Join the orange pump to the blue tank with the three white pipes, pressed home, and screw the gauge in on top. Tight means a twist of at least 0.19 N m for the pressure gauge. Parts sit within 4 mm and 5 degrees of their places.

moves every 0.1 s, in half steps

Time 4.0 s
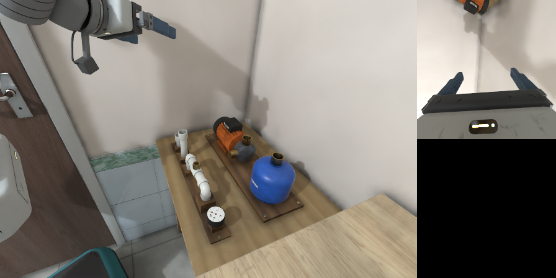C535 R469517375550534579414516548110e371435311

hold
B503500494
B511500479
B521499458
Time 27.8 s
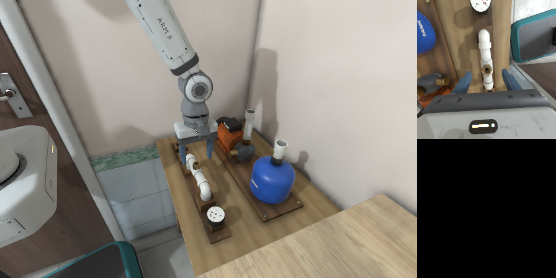C535 R492599360499600500407499464070e445462342

R499550498
R499568498
R499568498502498499500
R499556498
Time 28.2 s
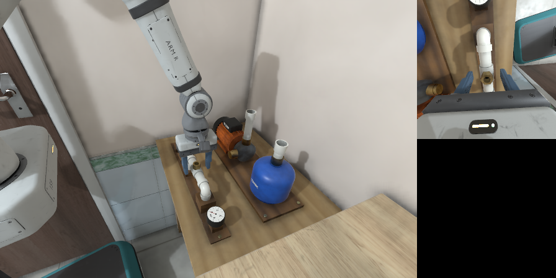C535 R492609360499600500407499464062e452469344

R499540498
R500522500
hold
hold
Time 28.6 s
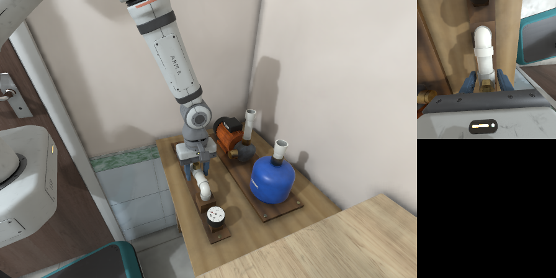C535 R492617359499600501407499463048e455473345

hold
hold
R500500500500500500460
R500500500500500500460
R500500500500500500460
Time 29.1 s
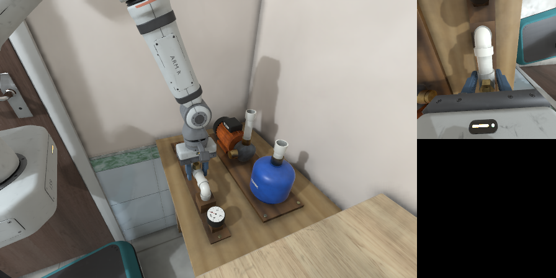C535 R492617359499600501407499463037e455473345

R500500500500500500463
hold
hold
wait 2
R500476500
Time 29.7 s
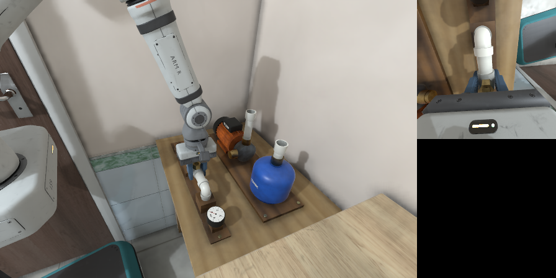C535 R492617359499600501407499464032e455473345

R500452500500496500500
R504434500500474500500
R511434500500448500500
R518436501500426500500
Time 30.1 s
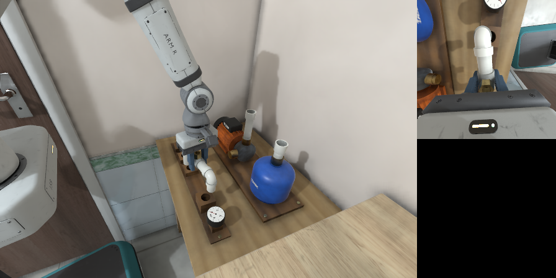C535 R492606359499600501415499448032e449466343

R520438502500416500500
R519440503499412498500
R519440503499412498500
R519440503500410500500
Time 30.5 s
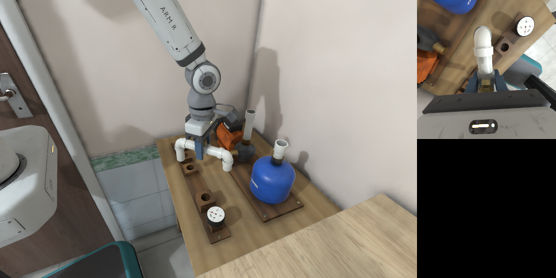C535 R497592360499600500465500406032e444460341

R520440502500410500500
R520442502500410500500
R520442502500410500500
R522442501500410500500
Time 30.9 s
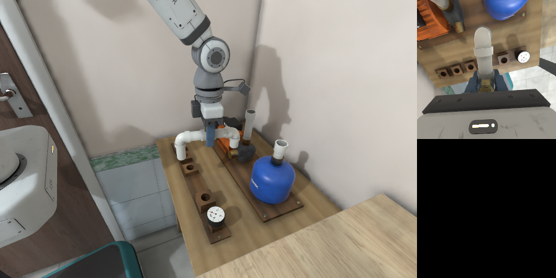C535 R501581360499600500527501404032e439457339

R524444501500410500500
R525446502499410498500
R525448502500410500500
R528450503500412500500
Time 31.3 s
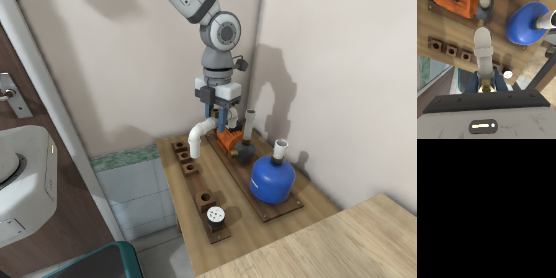C535 R506570361499600500578501438032e437454338

R532452504500412500500
R537454504499410498500
R538458503500410500500
R540462502500414500500
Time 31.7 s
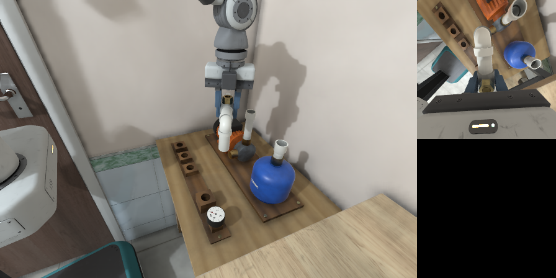C535 R513561362499600500600501495032e437455337

R539468505500420500500
R533476505500436500500
R525486502500454500500
R513494501500476500500
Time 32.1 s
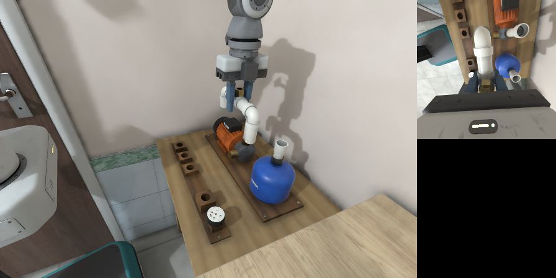C535 R519557362499600499595501533032e440457337

hold
hold
R500498500
hold
R511500504
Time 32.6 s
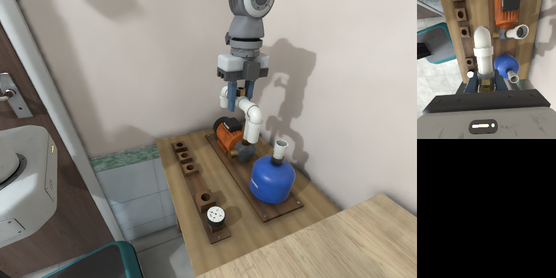C535 R520557362499600499593501536032e441457337

R527502512
R551504522499500498500
R569504529
R580506533
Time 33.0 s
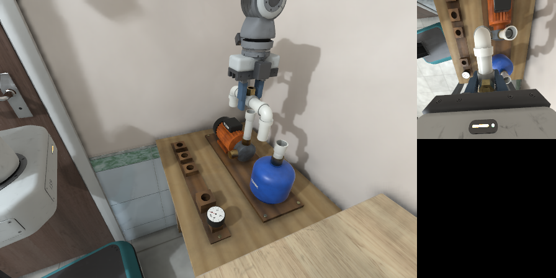C535 R529558366499600499593501536032e447463340

R580508533
R566514526
R545518518
R524522509
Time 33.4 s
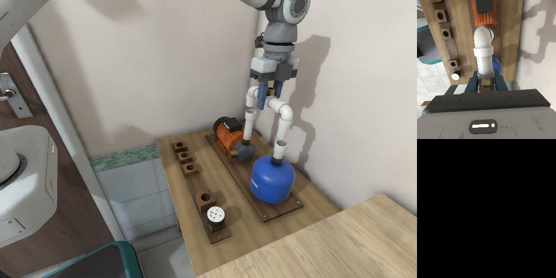C535 R542561371499600499593501536032e457476344

R509524505
R501526502
R500528500
R499532498
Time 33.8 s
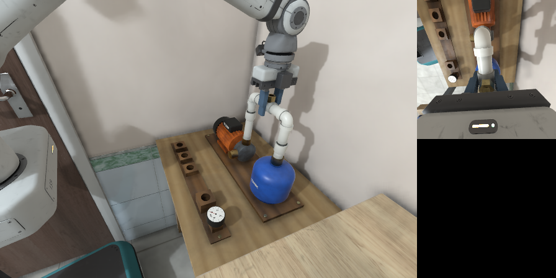C535 R543566372500600499593500536032e459479345

R499534498
R501528502
R501512502
hold
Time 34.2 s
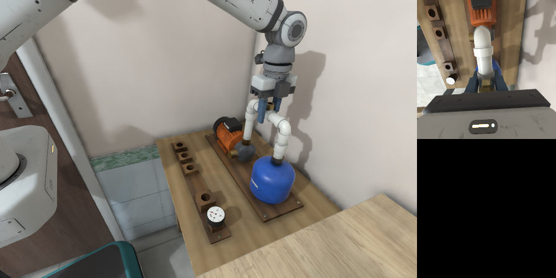C535 R543571372499600499593501536032e460480345

hold
R500514500
R500528500
R501538502
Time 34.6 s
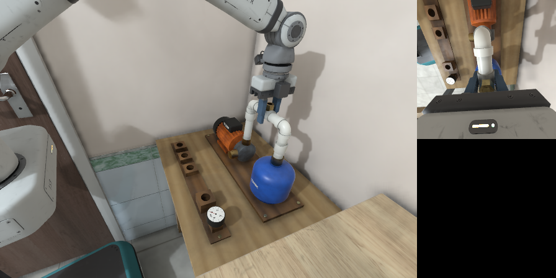C535 R543571372500600499593501536032e461481345

R501548502
R501550502
R500546500
R500532500
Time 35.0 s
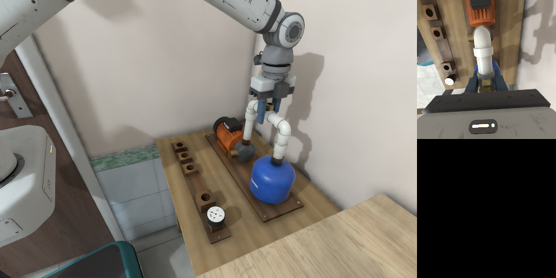C535 R543572372502600499593499536032e461481345

R500516500
R498504501
R498494501
R498492501
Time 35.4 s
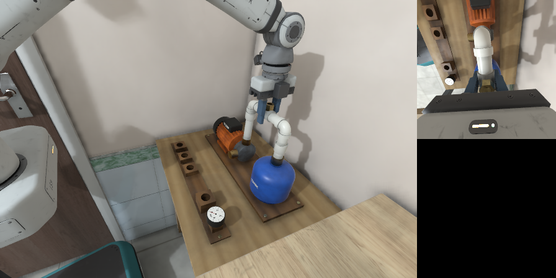C535 R543572372501600499593499536032e460480345

hold
hold
R498492501501500502518
hold
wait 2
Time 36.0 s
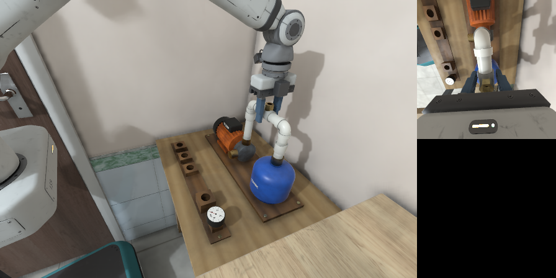C535 R543570372501600499593499536047e460479345

hold
hold
hold
hold
R500474500501500502530
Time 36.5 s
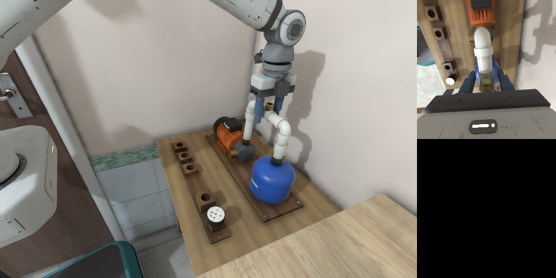C535 R543571372501600499593500536050e460479345

R499442498
R495404493500498500500
R486394482500494500500
R461426449498480501500
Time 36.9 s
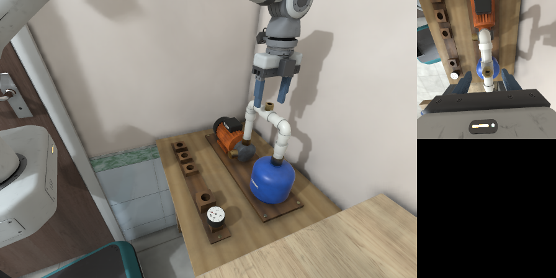C535 R542555371500600500593500538073e456474343

R435476415498464501500
R418518396500454500500
R420540395501452502500
R427566405499452503500
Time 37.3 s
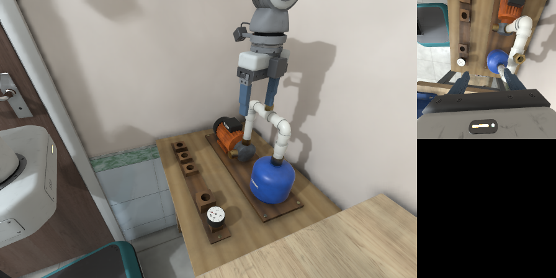C535 R528555352500600500578500562080e445459333

R438586418499452503500
R446602430500452500500
R454612439500454500500
R457618445500456500500
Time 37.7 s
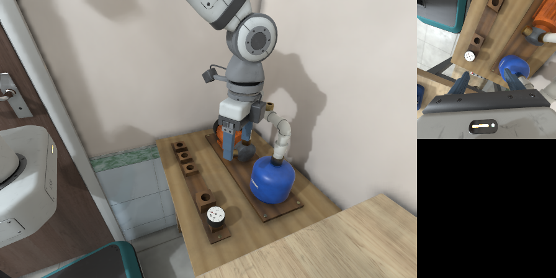C535 R517574338500600500554500584080e444458327

R459618446498456501500
R459614446500458500500
R463604450500462500500
R471582462500470500500
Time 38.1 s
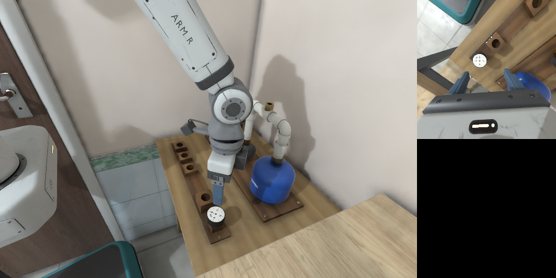C535 R508597327500600500528500596080e452465323

R480556474500478500500
R490528487500488500500
hold
hold
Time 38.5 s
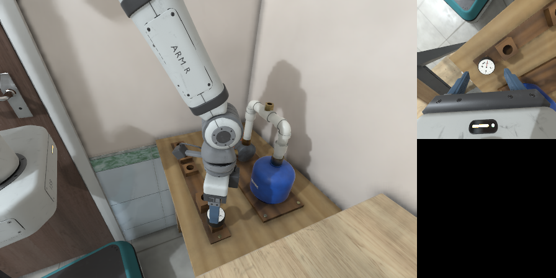C535 R506605324499600500518500598080e455468321

hold
hold
R500522500500500500484
R500544500
R500558500498500501500
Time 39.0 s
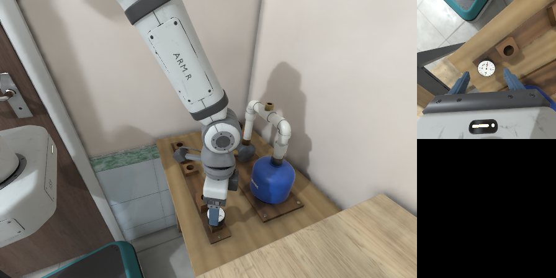C535 R506609324499600500518500598074e457471322

R500556500
R500546500
R500534500
R500518500
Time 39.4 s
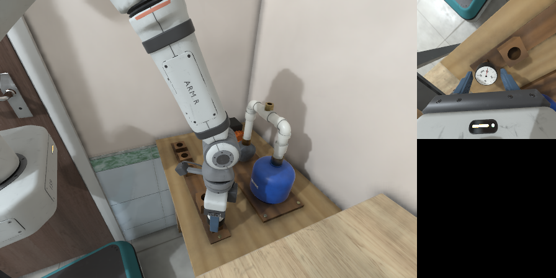C535 R506618324499600499518501598064e463477322

hold
hold
hold
R500500500500500500480
hold
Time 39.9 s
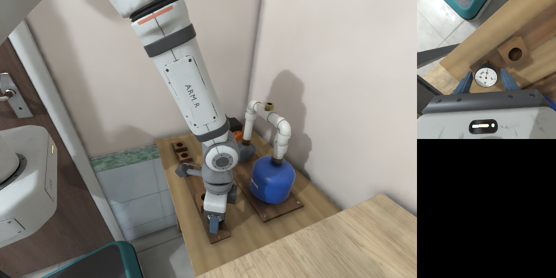C535 R506619324499600499518501598064e463478322

hold
hold
hold
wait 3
R500476500
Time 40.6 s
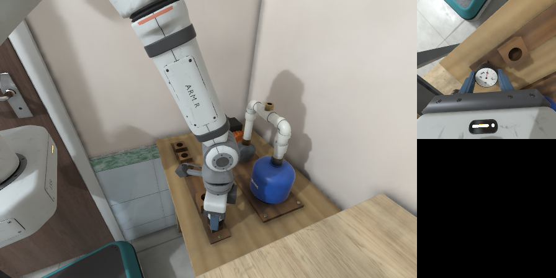C535 R506620324499600499518501598049e463478322

R501448502
R507414512
R512394523
R521378533
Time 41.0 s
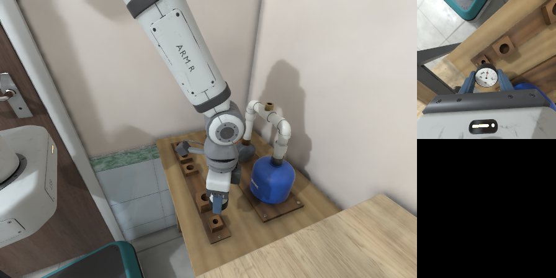C535 R507605326499600499518501598049e456469323

R523372538
R524370540
R524370540
R525372544
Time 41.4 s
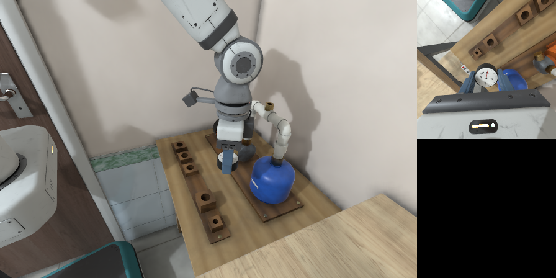C535 R512579334499600499518501598049e444458326

R528374549
R535384561
R544398572
R554418590
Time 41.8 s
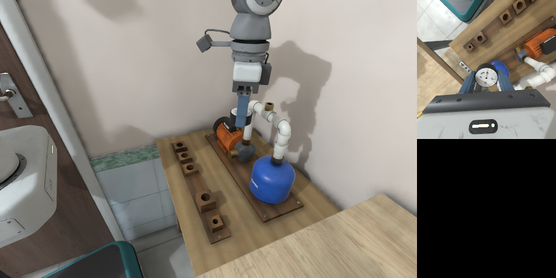C535 R520554347499600499518501598049e438454330

R561438602
R564460608
R561478602
R547490580
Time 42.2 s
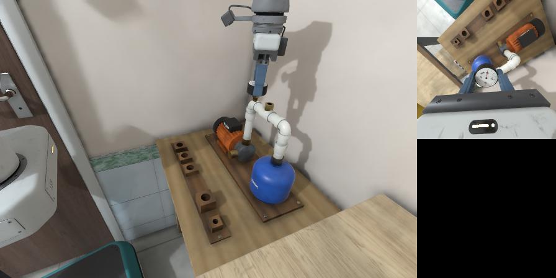C535 R533546368499600499518501598049e446462339

R533496556
R516498528
hold
hold
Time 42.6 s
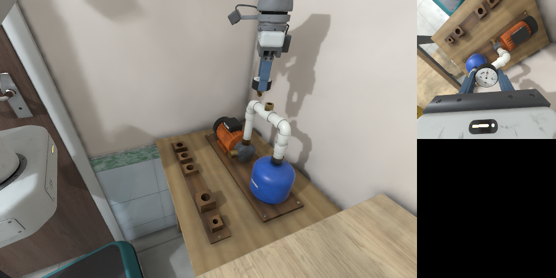C535 R536546373499600499518501598049e450467343

hold
hold
R515504496499500498500
R532510493501500497500
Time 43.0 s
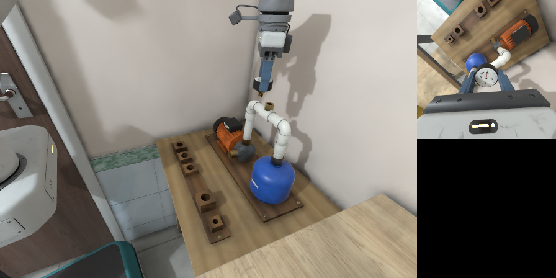C535 R538546373500600499518501598049e451468343

R540516492
R534514494
R518514497
R506514498
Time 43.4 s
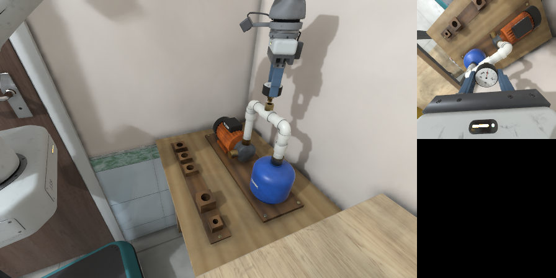C535 R543550372500600500518500598049e456474343

R499520498
R499520498
R500516500
hold
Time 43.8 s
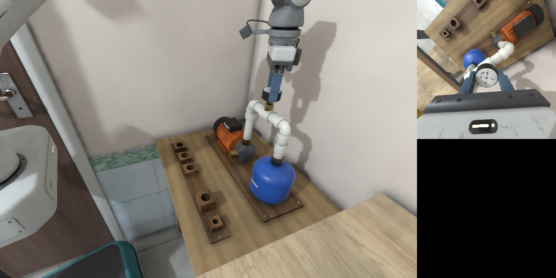C535 R543553372500600500518500598049e456474343

hold
R500502500500548500500
R500502500502596499500
R500502500502622499500
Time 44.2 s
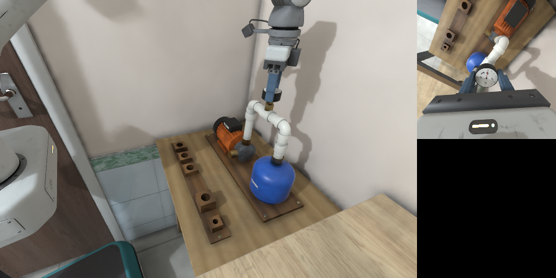C535 R543553372500600499546500589049e457475344

R500502500502624499500
R500502500502626499500
R500502500501626497500
R500502500501624497500
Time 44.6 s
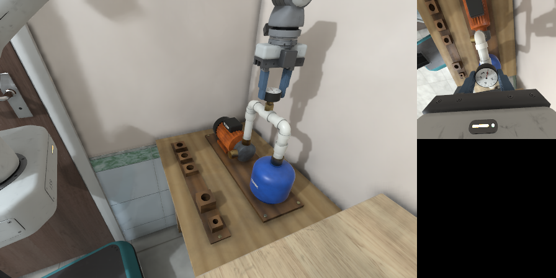C535 R543553372500600499597501523049e457475344

R500502500501624497500
R502502499501624497500
R502502499501624497500
R502502499501624497500
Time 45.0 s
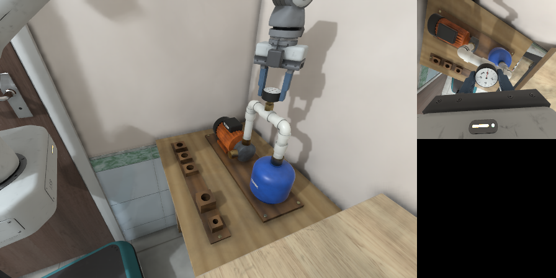C535 R543553372499600500575500433049e457475344

R500502500501624497500
R500502500501624497500
R502502499499624498500
R502502499499624498500
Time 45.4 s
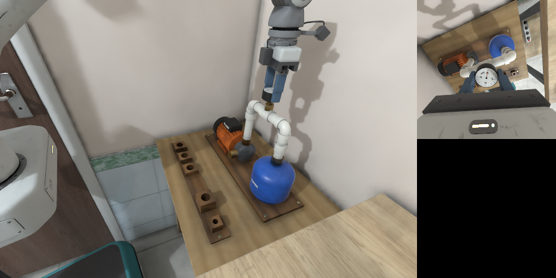C535 R543553372500600500498500400049e457475343

R502502499502624499500
R500502500502624499500
R502502499502624499500
R502502499502624499500
